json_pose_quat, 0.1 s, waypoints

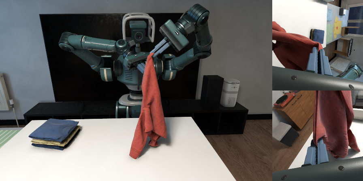R 442 30 1190, 61 59 -53, 62 -77 -14, 3. L 551 40 1294, 6 -76 -64, -24 -64 73, 4. Base. Camera 1196 -48 1373, -94 3 -33, 3 100 -1
{"right": {"position": [0.442, 0.030, 1.190], "rotation": [0.219, -0.835, -0.260, -0.433], "gripper": 0.003}, "left": {"position": [0.551, 0.040, 1.294], "rotation": [0.416, 0.901, -0.098, 0.081], "gripper": 0.004}, "base": [0.000, 0.000, 0.000]}

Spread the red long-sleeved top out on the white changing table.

{"right": {"position": [0.424, 0.017, 1.220], "rotation": [0.232, -0.849, -0.227, -0.417], "gripper": 0.000}, "left": {"position": [0.548, 0.040, 1.302], "rotation": [0.446, 0.889, -0.067, 0.076], "gripper": 0.000}}
